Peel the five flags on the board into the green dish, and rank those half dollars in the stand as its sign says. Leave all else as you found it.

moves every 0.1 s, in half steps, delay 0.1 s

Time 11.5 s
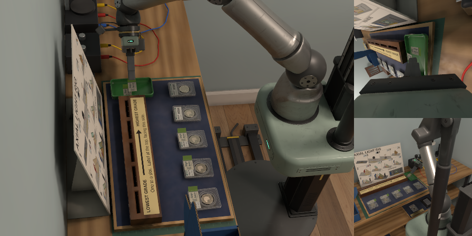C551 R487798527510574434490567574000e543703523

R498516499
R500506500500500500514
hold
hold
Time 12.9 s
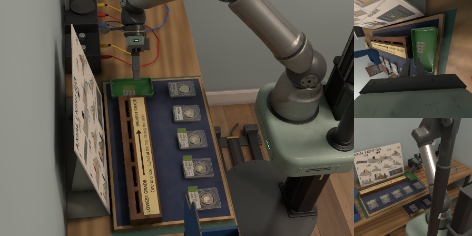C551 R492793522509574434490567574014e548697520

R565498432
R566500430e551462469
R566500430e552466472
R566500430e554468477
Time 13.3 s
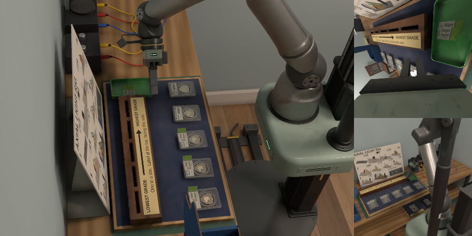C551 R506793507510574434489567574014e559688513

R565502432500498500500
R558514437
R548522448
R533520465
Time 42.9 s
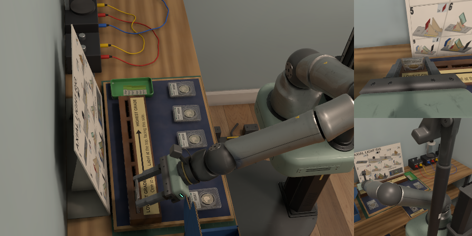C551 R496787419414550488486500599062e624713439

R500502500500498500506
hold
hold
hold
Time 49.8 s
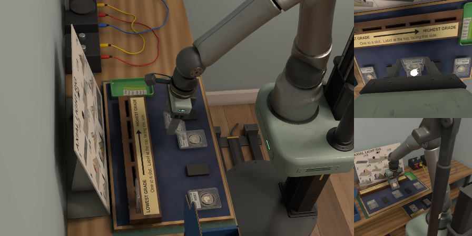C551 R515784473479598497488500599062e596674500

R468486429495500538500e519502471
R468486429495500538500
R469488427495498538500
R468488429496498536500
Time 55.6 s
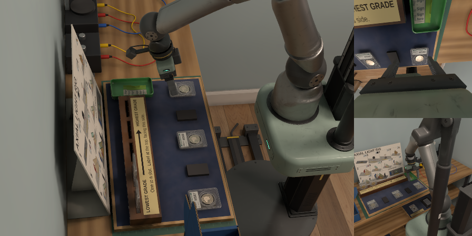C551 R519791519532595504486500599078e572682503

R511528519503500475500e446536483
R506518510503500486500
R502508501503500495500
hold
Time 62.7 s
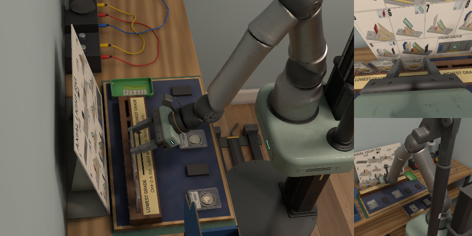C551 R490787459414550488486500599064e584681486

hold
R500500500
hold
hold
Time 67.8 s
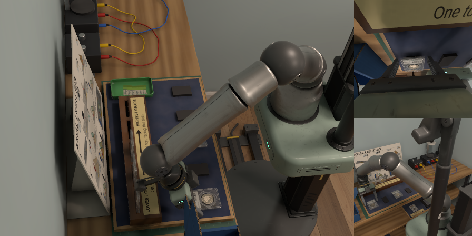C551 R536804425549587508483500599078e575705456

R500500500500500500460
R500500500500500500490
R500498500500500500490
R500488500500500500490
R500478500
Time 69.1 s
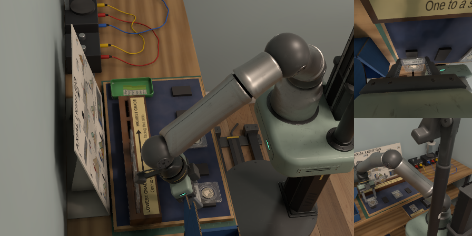C551 R535797426545589508483500599062e577701459

R480472532497500534500
R481470535496500536500
R478472536493500537500
R474472539493500537500
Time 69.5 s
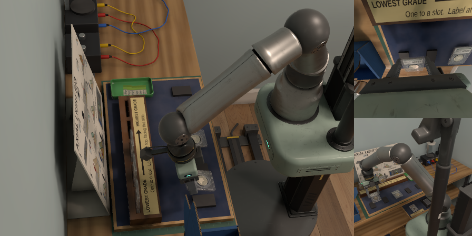C551 R531791434521598504483500599062e586690467

R470474543496502536500
R465478548496502536500e541468544
R461480552495500538500
R456484558495500538500
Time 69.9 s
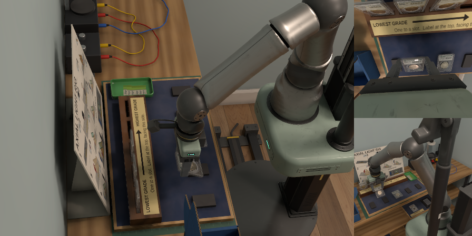C551 R523786444493600499484500599062e596681478

R451486563495500538500
R449486564495500538500
R449486564496502536500
R448488566496502536500
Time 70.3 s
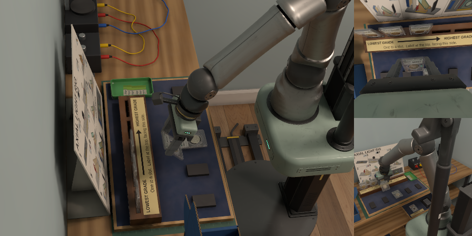C551 R513783458465593495484500599062e601676489

R450488567495500538500
R450488567493500537500
R448488561493500537500
R448490552495502538500
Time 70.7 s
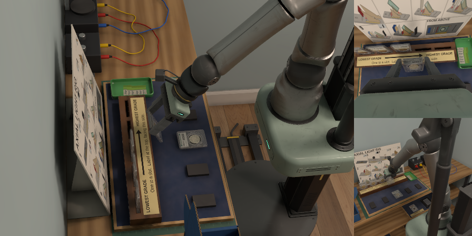C551 R501780472440580491485500599062e603674495

R452494539496502536500
R453500519495500538500
R455506505496500536500e468530429
R470512497496502527500
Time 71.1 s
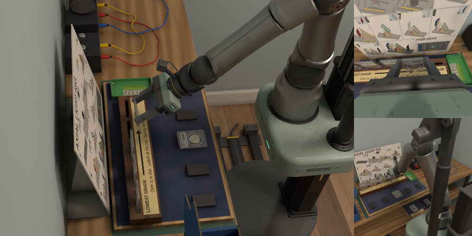C551 R490779479421560488485500599062e599677487

R484516497497502519500
R494512499499500511500
hold
hold
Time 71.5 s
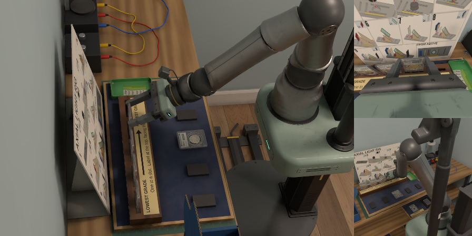C551 R487782479414549488486499599062e594683476

hold
hold
R500502500498500499500
R497504501
R497506501
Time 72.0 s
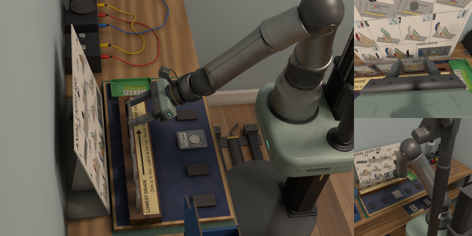C551 R487782479414550488486500599062e594683476

R500510500
R500510500
R500510500
R500510500
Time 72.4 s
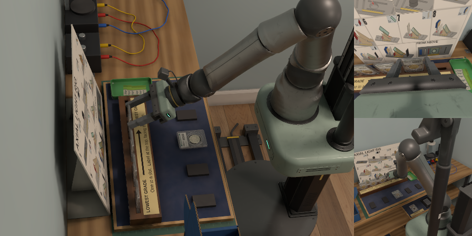C551 R487784479414550488486500599062e592684475

R500510500
R500510500
R500508500
R500506500
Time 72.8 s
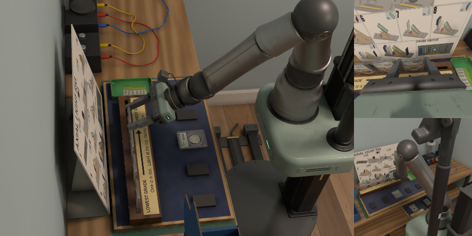C551 R487786479414550488486500599062e591685473

R500502500500500500510
R500500500500500500506
hold
hold
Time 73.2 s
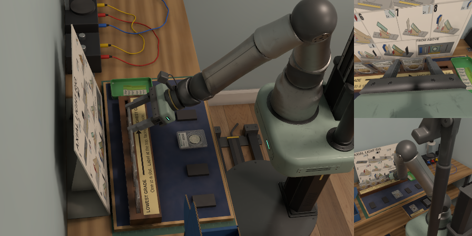C551 R487787479414550488486500599068e590686472

hold
hold
R513494502502500492500
R525488503503500481500
R534484503504500473500
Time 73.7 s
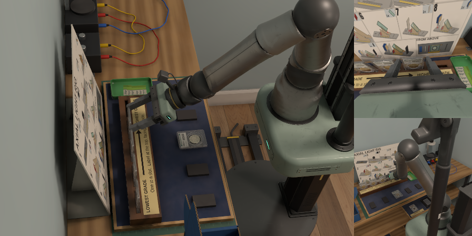C551 R489786479416554488486500599068e591684474

R538488501505500467510
R539496497505500462500
R537504498505500462500
R533506496506500465500
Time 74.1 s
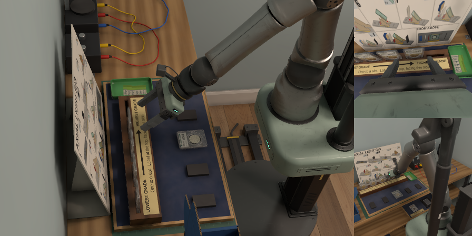C551 R497784479433573490486500599078e598676490

R535504497506500465500
R536504495505498462500
R534504494505498462500
R535506493505500462500
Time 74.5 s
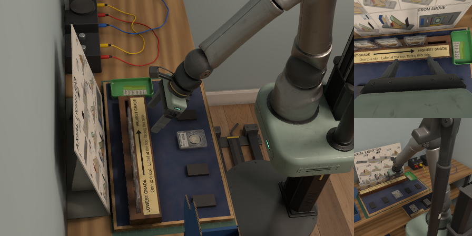C551 R505785478455589493485500599078e597674502

R537508493505500462500
R536508495504500464500
R534506494506500465500
R534506494507500463500
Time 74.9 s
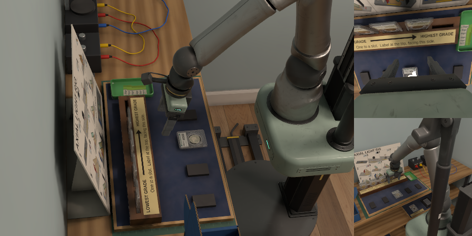C551 R513787477482598497485500599078e593675501

R533508496505500462500
R533508496505500462500
R533510496506498465500
R531514495506498465500
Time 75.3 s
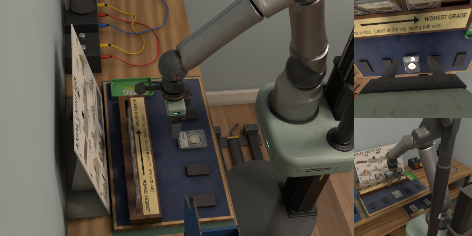C551 R520788476510599502485500599078e586677496

R528518498505500462500
R526524497505500462500
R523530498506500465500
R516528499505500471500
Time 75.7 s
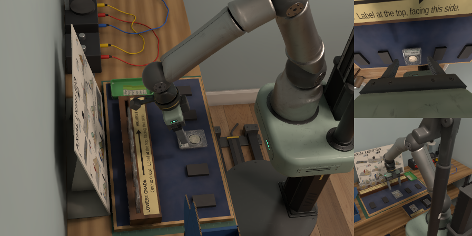C551 R526793475537593506484500599078e576683490

R511524501504500478500
R506514501502500487500
hold
R500500500
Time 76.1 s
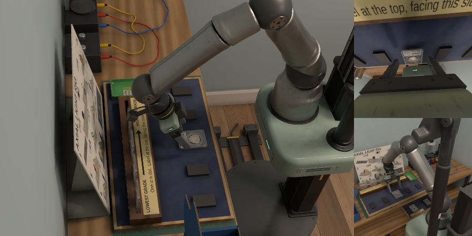C551 R528797475550587508484500599078e568689485

hold
R500502500
R500514500
R500526500
R500530500
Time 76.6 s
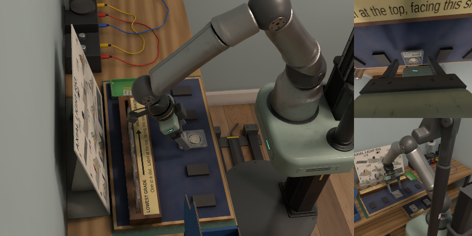C551 R528799475549587508484500599078e567690485

R500526500
R500516500
R500508500
hold
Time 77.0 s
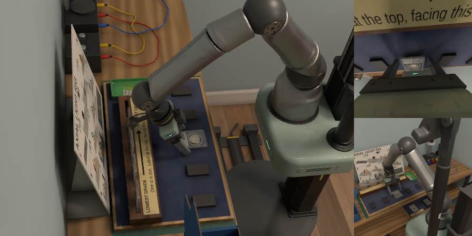C551 R528804475549587508484500599078e565692483

hold
R500500500500500500460
R500500500500500500460
R500500500500500500460
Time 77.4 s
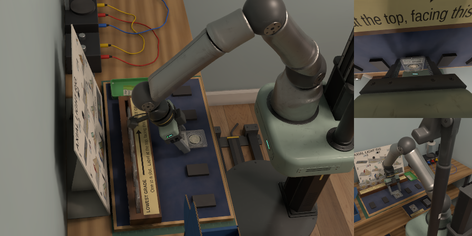C551 R528804475549587508484500599062e565692483

R500500500500500500490
R500498500500500500490
R500490500500500500490
R500480500
R500472500
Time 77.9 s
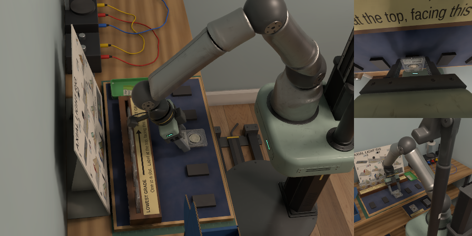C551 R528803475549587508484500599062e565692484

R500472500
R500482500
hold
hold
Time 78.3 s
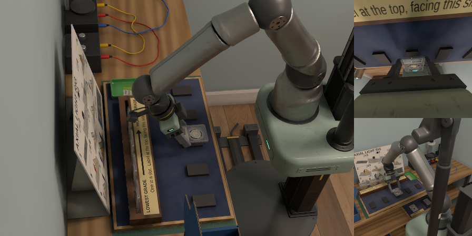C551 R528798475549587508484500599062e568689485

hold
R496494505497502510500
R489486508497502519500
R487476514496500527500
R481472515495500533500
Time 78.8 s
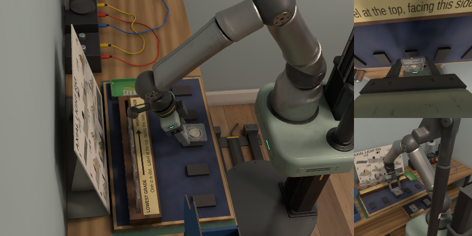C551 R527796476543590506485500599062e571687487

R480470517495500538500
R479474516495500538500
R475476519496500536500
R474476521496500536500
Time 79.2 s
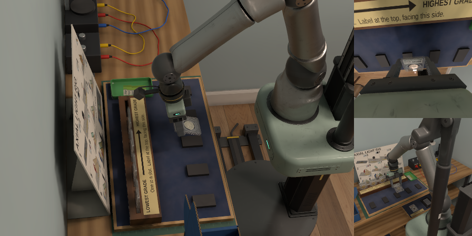C551 R523790479517598503485500599062e583679495

R472476522495500538500
R466478524493500537500
R462484524494500535500
R460486527496500536500
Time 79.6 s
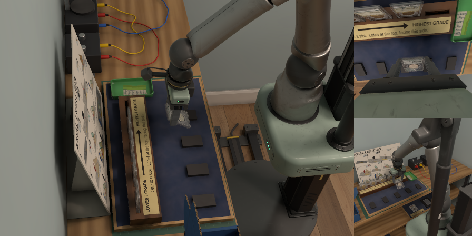C551 R516785484489599498485500599062e594674504

R457486528495500538500
R455486529495500538500
R454488531496500536500
R456486530494502535500
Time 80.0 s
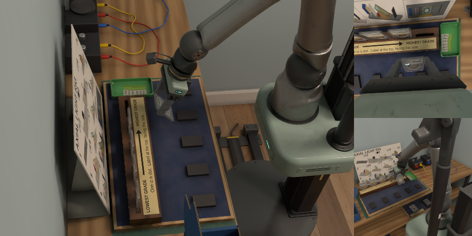C551 R507782490462592495485500599062e599672509

R464490523495502529500
R472494515496500522500
R476494513497500519500
R479494516498500517500
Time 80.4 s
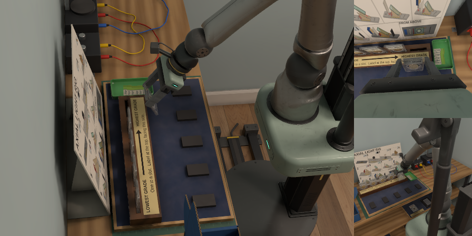C551 R498780495442581491485500599062e599672511

R479496512498500517500
R480498510497500519500
R479498506496500518500e482502514
R479498506497500516500e480502513
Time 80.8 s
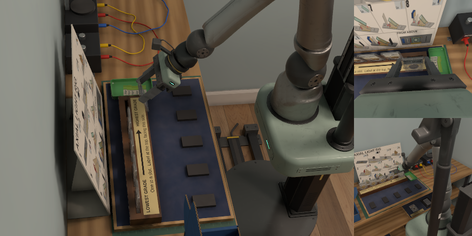C551 R494779498432572491486499599062e597672513

R471500504496500522500
R463504498496500531500
R468512498497500530500
R481516497497500521500
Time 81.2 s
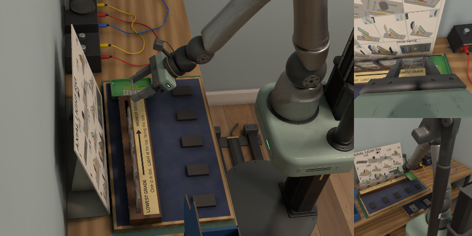C551 R487779499420559489486500599062e590674514

R492512498498500513500
hold
hold
R500500500
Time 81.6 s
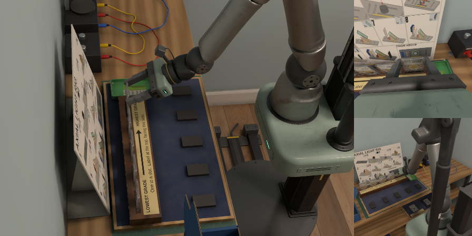C551 R485782498414550488486500599062e583676513

R500502500
R498504499
R498506499
R500510500
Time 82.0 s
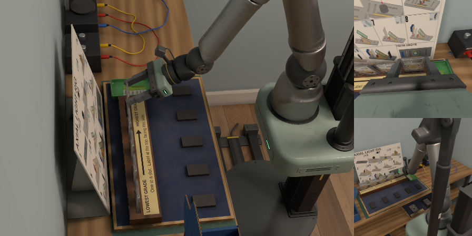C551 R484782498414550488486500599062e582676513

R500510500
R499510502
R500510500
R500512500
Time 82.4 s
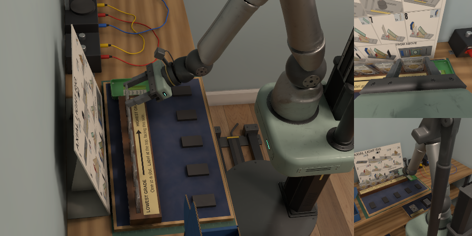C551 R484785499414550488486500599062e580677512

R500510500
R500508500
R500506500
R500504500501500498510
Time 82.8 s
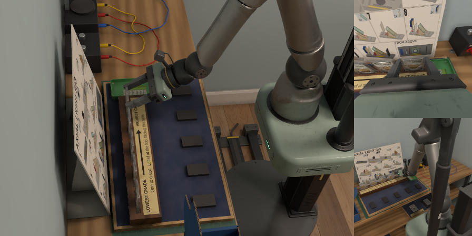C551 R484787499414550488486500599062e578678512

R500502500501500498506
R500500500
hold
hold
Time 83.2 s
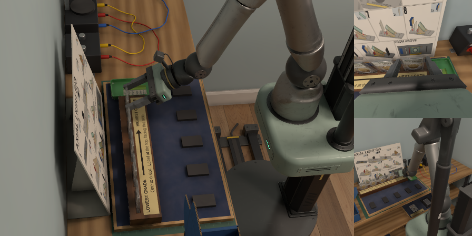C551 R484787499415551488486499599068e577678512

hold
R509494500499500493500
R519486503501500485500
R530476506504500478500
R535468506505500471522
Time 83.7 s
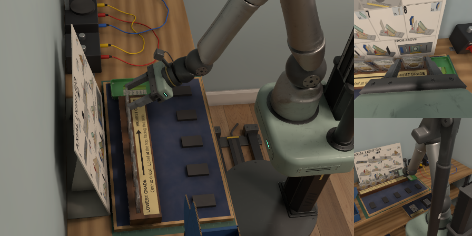C551 R486786499418555488486500599068e582676513

R536456504505500467500
R533450505504500464500
R530446503503500466500
R530446503505500467500
